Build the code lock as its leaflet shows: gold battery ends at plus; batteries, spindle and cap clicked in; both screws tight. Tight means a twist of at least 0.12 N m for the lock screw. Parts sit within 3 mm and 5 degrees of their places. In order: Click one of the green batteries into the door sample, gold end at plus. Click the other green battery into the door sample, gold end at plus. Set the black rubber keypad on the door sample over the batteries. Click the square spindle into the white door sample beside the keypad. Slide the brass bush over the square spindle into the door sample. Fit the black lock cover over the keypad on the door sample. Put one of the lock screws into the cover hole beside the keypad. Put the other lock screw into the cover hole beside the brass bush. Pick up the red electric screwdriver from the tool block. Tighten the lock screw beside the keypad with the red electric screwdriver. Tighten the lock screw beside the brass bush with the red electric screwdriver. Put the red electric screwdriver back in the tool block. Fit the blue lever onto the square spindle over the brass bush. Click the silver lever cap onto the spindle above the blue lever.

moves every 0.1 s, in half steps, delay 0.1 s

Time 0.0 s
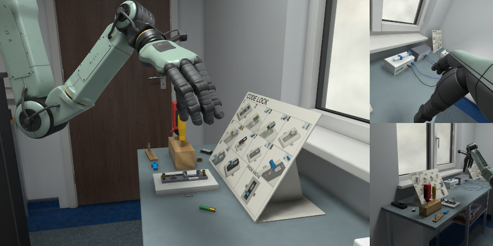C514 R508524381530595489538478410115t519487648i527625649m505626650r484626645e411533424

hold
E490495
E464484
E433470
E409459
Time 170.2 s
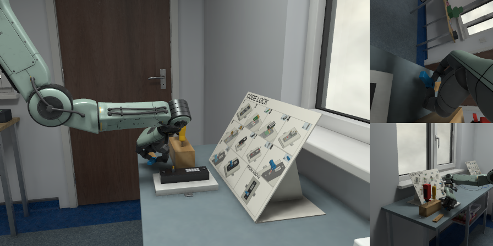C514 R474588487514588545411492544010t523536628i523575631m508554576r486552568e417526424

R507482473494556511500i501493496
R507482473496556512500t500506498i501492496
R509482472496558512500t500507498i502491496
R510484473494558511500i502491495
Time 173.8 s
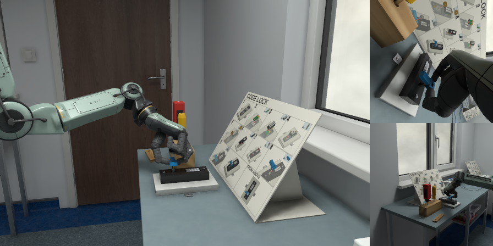C514 R493578447507584447600497508009t523536629i524574630m508554577r486551568e391533419

R500512500503498500500
R500512500
R500512500
R500510500
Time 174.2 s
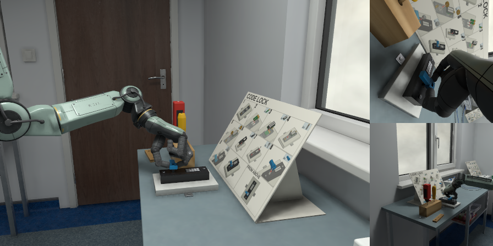C514 R493580447508585448599496509009t523536629i524574630m508554577r486551568e390533418

R500510500
R500512500
R500512500
R498508499
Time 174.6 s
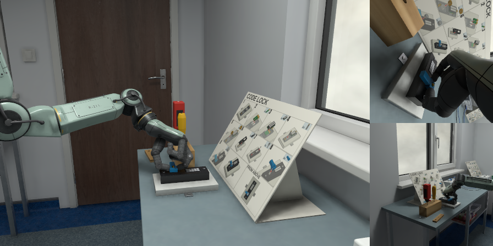C514 R493583447508585448599496509009t523536629i524574630m508554577r486551568e390533418

R498504499
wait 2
Rt500502500i500497499
Rt501500500i500499500
Rt500499500i500501500
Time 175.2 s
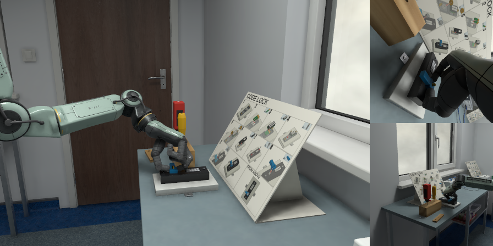C514 R493583447508585448599496509009t522536628i524575631m508554577r486551568e390533418

hold
R501502498t500498500i500501500
Ri500501500
Rt500494501i499505500
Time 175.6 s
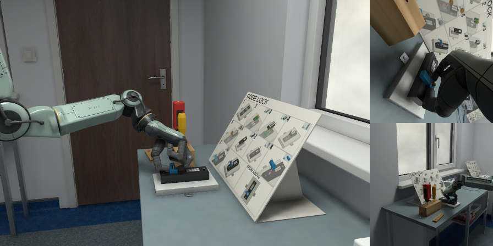C514 R493583447508585448599496509011t522535628i524576631m508554577r486551568e390533418

Rt500493502
Rt501493501
Rt501494501i500500499
hold
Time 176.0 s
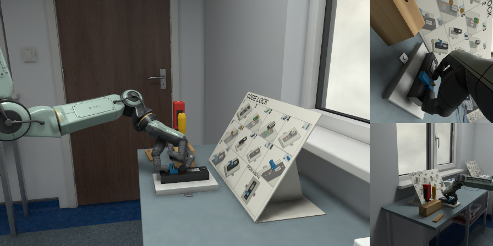C514 R493583447508585448599496509017t522531628i523581631m508554577r486551568e390533418

hold
hold
R497492500
R497482500i500500501
R497472500t500495501
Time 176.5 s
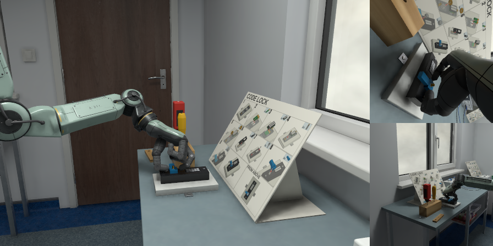C514 R493582447508585448600496509020t523528628i523580630m508554577r486551568e390533418

R496468505t500502500i500501500m500499506r500498505
R490476520507496498500t500504500m500498509r501497508
R483486537514490495500i500501500m500498509r501498509
R472496559518486493500m500500507r501499507
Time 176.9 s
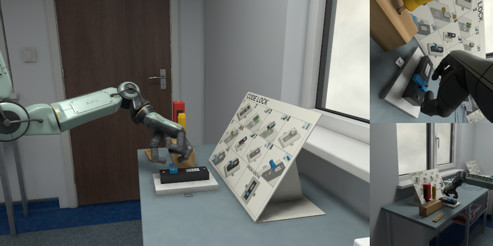C514 R492577450510587452599495512018t523529629i523581630m508552584r486548574e389533418

R463500580523482492500r500500504
R458502593524478491500
R458506601524476491500m500500501r500500501
R459508606522474491500
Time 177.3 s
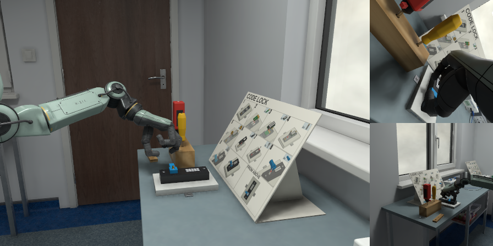C514 R484577469522592468596485524017t523531629i523581631m508553589r487548579e384534414

R462510609519474491500
R465512611513474492500
R467512612509472494500
R470514615502472497500
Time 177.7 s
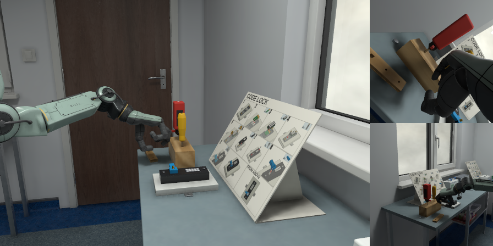C514 R477579494533593484588476540017t523531629i523581631m508552589r487548579e383534415

R476514614498474499500
R488514608493476502500
R502516598491478506500
R525516581489482512500
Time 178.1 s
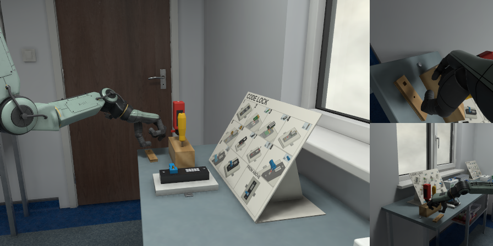C514 R473583518536592487579477557017t523531629i523581631m508552589r487548579e389532426

R546516562485486517500
R558512543487492518500
R555508526491496516500
R540506513494498511500
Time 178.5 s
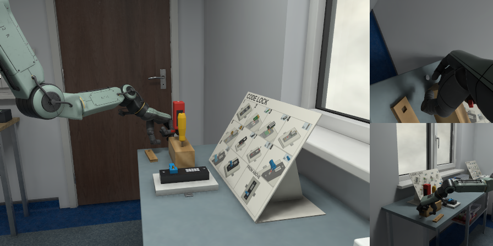C514 R482586530526594480576492565017t523531629i523581631m508552589r487548579e400526444

R524502505497498508500
R512500501
hold
hold
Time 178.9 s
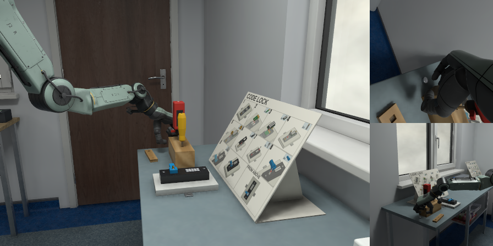C514 R486587531522595478575498566017t523531629i523581631m508552589r487548579e406522449

R505504504t499502500i500498500
R510510507t500501500i500499500
R517518515t500504499i501496499m500500499r500500499
R523526519t500502500i500499500m500500501r500500501
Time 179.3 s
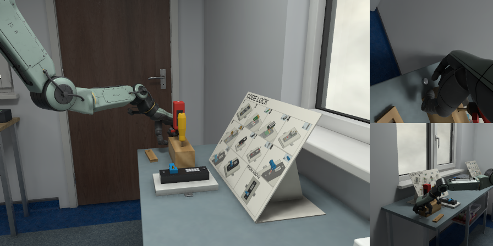C514 R488588532522595478575498566015t522532629i523580631m508552589r487548579e407522450

R521530515t500502499i500497499m500500499r500501500
R513532510t500505498i500494498m500500497r500501497
R506522505t500500501i500501500m500500501r499500500
R502514501t500499501m500500502r500499501
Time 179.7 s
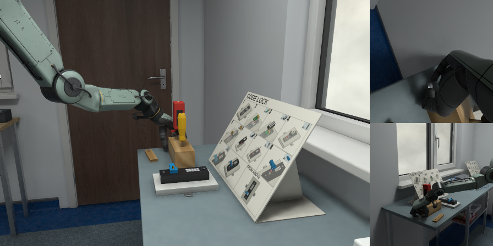C514 R492595535522595478575498566009t523536627i524575629m508552587r487549578e411517456

hold
Rr500500501
hold
Rt500499501
Rt500501501i500499501
Rt500504501i500496501
Rt500504500
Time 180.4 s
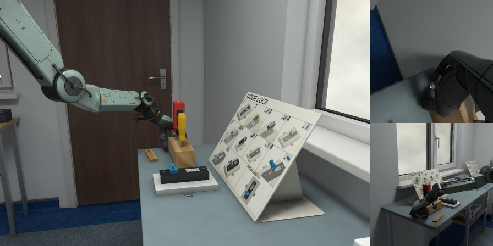C514 R492596535522595478575497566012t522534628i523579630m508552590r486548580e412517456

R500504497t500504500i500495500
Ri501495500
Ri501495500
Rt500497500i500500501
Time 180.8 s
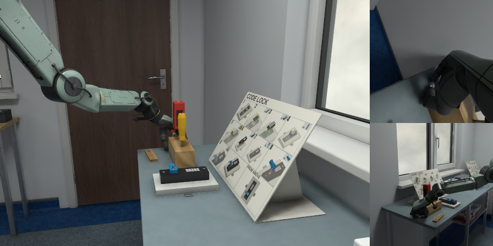C514 R492596535522595479575497566005t522539629i524574630m508552590r486548580e412517456

Rt500499499i500499499m500500498r500500498
Rt501501498i500499499m500499496r500500496
Rt500503499i500497499
Rm500500496r500500496
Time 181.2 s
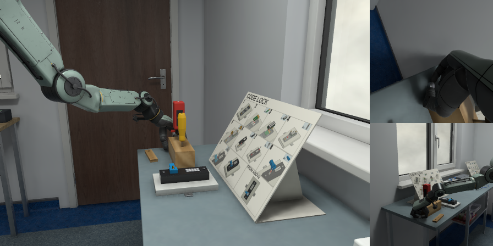C514 R492596535522595479575497566006t522538628i524572630m508552588r486548578e412517456

Rm500500496r500500497
Rt500503499m500500496r500500497
R500502500i501497499m500500496r500501497
R500492500m500500496r500501497
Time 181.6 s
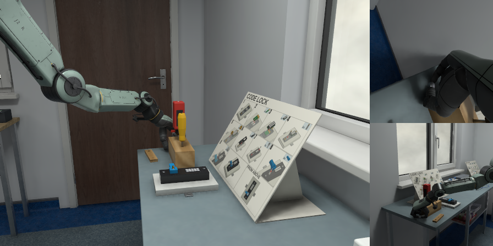C514 R492596535522595479575497566004t522538628i524572630m508552583r486548574e412517456

R496480499501500498500m500501497
R478464493500498493500t501502500i500498500r500502498
R457456481500496487500t501501500m500501501r500501500
R441460466500494480500m500500502r500500501
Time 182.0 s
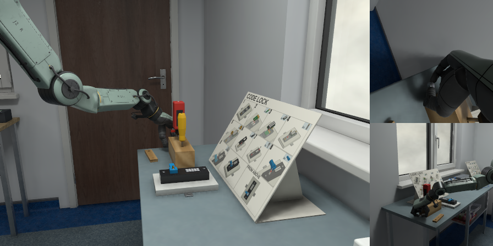C514 R490592534524595479575495566004t522539628i525571630m508553579r486550570e409520453

R433468453499494477500r500499502
R438474436501494478500t500503499
R456476415502494484500i500497499
R476480395503496490500t500504499m500500499r500501499
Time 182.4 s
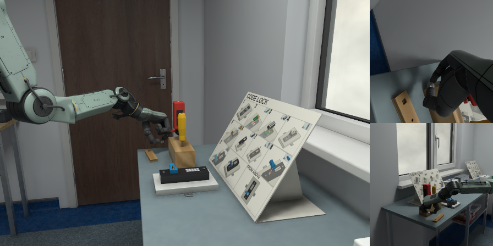C514 R477584525540590481570484569005t523538629i524571630m508553581r486550572e394530436

R498484382502498497500i500496499
R514488376503500502500m500501498r500501498
R527488376502502507500
R538488379498504509500t501504498
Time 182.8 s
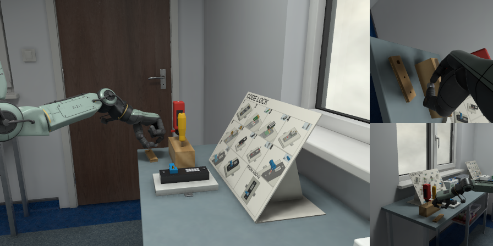C514 R476580500543589485568479570003t522539629i524570630m508553579r486551571e383534415

R544488383497506510500
R543488388498506513500
R545488389495506514500
R546490394495506514500
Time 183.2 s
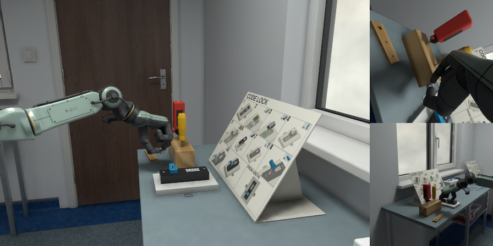C514 R484577474535592484571485568003t522539629i524570631m508554579r486551570e377534408

R541492408495506514500
R533496425494506511500
R525502446494504508500
R516508465
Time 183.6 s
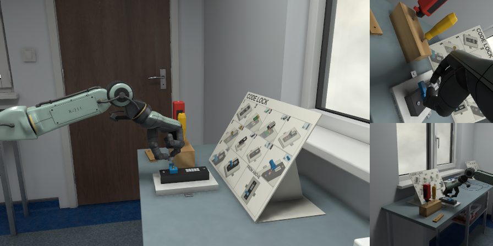C514 R492575454525595481575494566003t522539628i524570631m508554579r486551570e379534410

R507514483496502502500t500504499m500500499r500500499
R504514495t500503499
R502508501m500500501r500500501
Rm500499503r500499502
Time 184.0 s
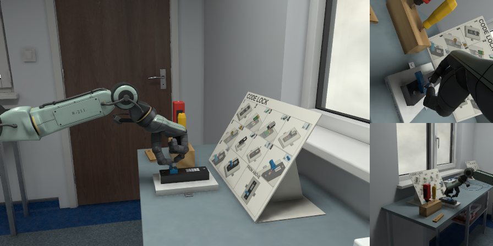C514 R494578449522595478576497565003t522539629i524570631m508554578r486551569e380534410

Rr500499503
Rm500500502
R500502500
R500506500
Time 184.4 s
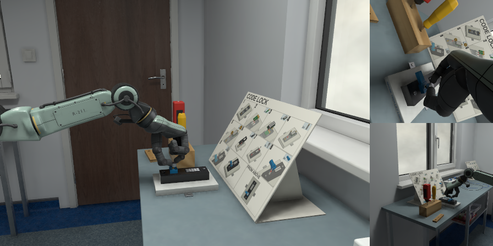C514 R494578449522595478576497565003t522539629i524570631m508553581r486550572e380534410

R500510503
R500514503
R502518501t502503500m500500501r500500501
R502500501r500501500
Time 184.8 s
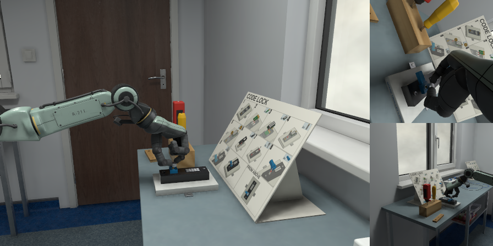C514 R494579449523595478576497565003t520539628i524570630m508553581r486550572e381534410

Rm500500499r500500499
Rt502504499
Rt502504499m500500498r500500499
hold
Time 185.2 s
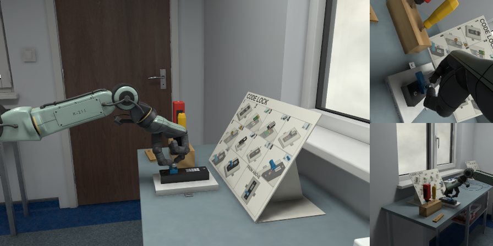C514 R494578449522595478576497565004t521538629i524570630m508553581r486550572e381534410

hold
R502500501i501497498r500500499
R502498501t502505499m500500499
Rr500501498
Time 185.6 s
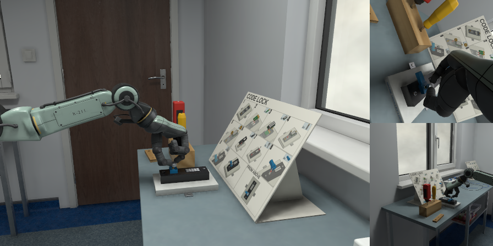C514 R494578449522595478576497565003t522539629i524570630m508553580r486550571e381534410

R500498500t501503499i500498499r500500499
Rm500500501r500500501
Rm500500502r500499502
Rr500499503
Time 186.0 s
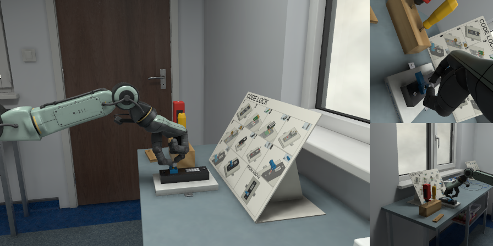C514 R494578449522595478576497565003t523539629i524570630m508553579r486550570e381534410

R503504500m500500502
R503510500
R501512498
R500516500
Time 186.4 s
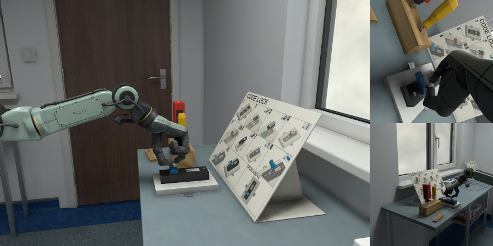C514 R494578449523595478576497565003t522539628i524570630m508553581r486549573e381534410

R500518500500500500500
R500514500t501503500i501496499r500500499
Rm500500499
Ri500497499
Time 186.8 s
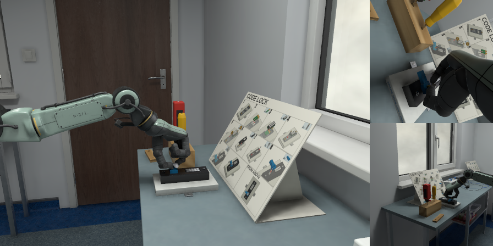C514 R494581449523595478576497565003t522539628i524570630m508553582r486549573e381534410

hold
Rt500502500i500498499
Rt500501500i500499500
Rt500499500i500501500
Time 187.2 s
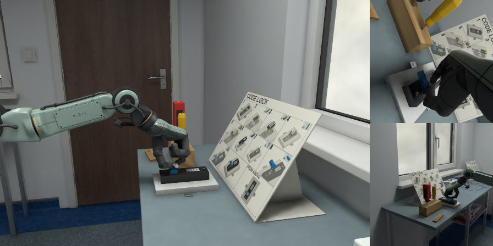C514 R494580449523595478576497565003t522539629i524570631m508553581r486549572e381534410

hold
Rt500498500i500502500
hold
Rt500496500i500504500
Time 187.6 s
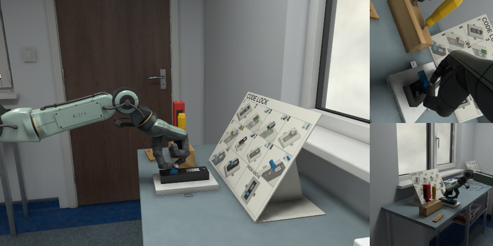C514 R494581449523595478576497565005t522538629i524571631m508553581r486549572e381534410

R500500500t500498500i499505500m500500504r500499504
Rm500500506r500499506
Rm500500507r500499506
R500498500r500500504
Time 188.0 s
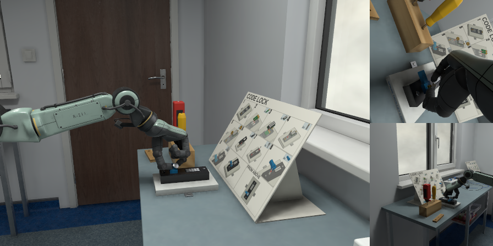C514 R494581449523595478576497565010t522536629i523576631m508553584r486548575e381534410

R500492500m500500503
R500486500
R500484500r500500501
R500486500
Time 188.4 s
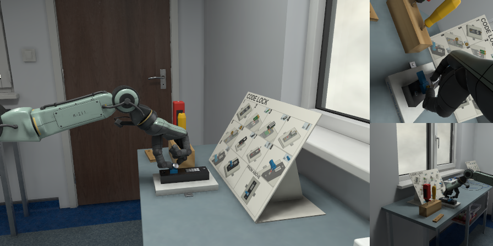C514 R494579449523595478576497565010t522536629i523577631m508553589r486548579e381534410

hold
hold
R500500500i500499500
Rt500504500i500496500
Rt500505500i500495500
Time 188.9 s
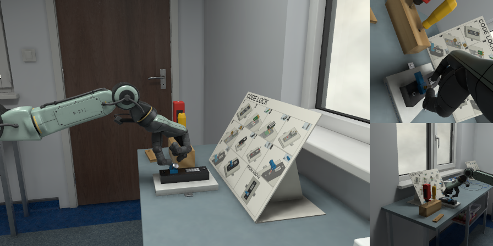C514 R494578449523595478576497565010t522536629i523577631m508553589r486548580e381534410

Ri501495500
Ri501495500
Ri501495500
Rt500501500i500495500
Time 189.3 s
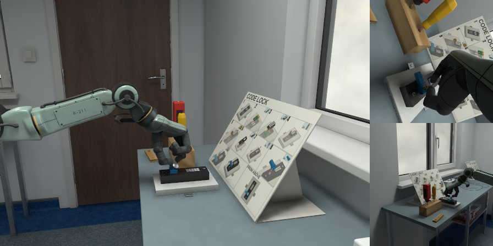C514 R494577449523595478576497565002t522540629i524571631m508553589r486548580e381534410

Rt500503500i500495500
Rt500504500i500495500
Rt500505500
Rt500500499i500499499
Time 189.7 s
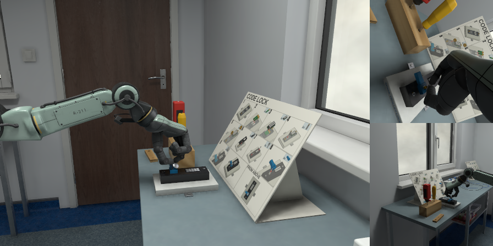C514 R494577449523595478576497565000t522543629i525565631m508553589r486548580e381534410

Rt501504498i501495498m500500499r500500498
Rt501504498i501495497m500500497r500500497
R500504500t501505498i501495498m500500496r500500497
R498510499t501505498i501496498r500501497
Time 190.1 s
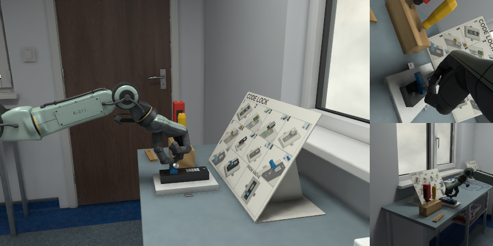C514 R494577449523595478576497565000t522546628i525561630m508553588r486548578e381534410

R500516497t501505498i501495497m500500498
R500522497t501505498m500500498r500501498
R500526497t501505499i501494497
R499532494t501506499r500500499
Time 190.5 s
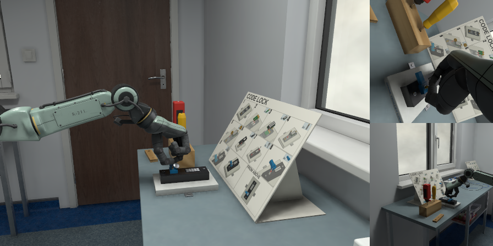C514 R494578449523595478576496565000t522547626i526561629m508553585r486549575e381534410

R499532494i501493498m500500499r500500499
Rt502507500i501493498
Ri501492497m500500499r500500499
Rt503508499m500500499r500500499
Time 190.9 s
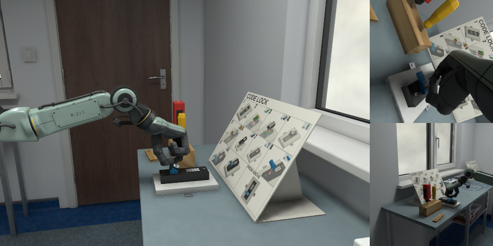C514 R494579449524595479576495565000t521547624i526561628m508553583r486550574e380534410

Ri502491497
R499532494t503509498i502490496m500500499r500500499
R499534494m500500499
R500536493t503510498m500500498r500501499
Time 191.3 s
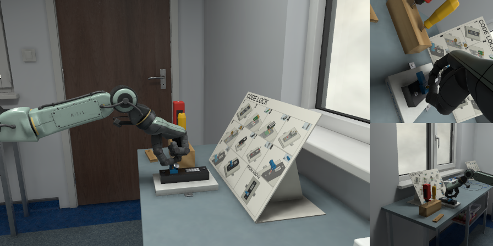C514 R494579449524595479576495565000t521548624i529561628m508553582r486550573e380534410

R502538494i501489495
Rt504511498i502489495r500500499
Rt505512498i502488495r500500499
R506504502500500500500m500500499
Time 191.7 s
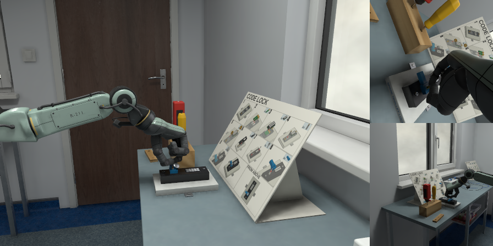C514 R494579449525595479576495565000t520547624i527561628m508553580r486550572e380534410

Rt505513497i502487494r500500499
hold
Rt505514494i503487492m500501499
Rt505515493r500501499
